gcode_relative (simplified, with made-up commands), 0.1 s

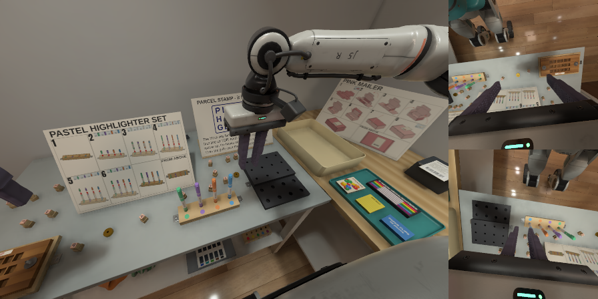R 395 -183 1009, 0 1 -100, 2 100 1, 26. L 380 314 1093, 0 0 -100, 0 100 0, 128. Base. Head -19 42. Camera 149 -28 1312, 70 -24 -67, -33 -95 0

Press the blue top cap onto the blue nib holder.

T1 G91 G1 X-4.8 Y-5.8 Z0.3
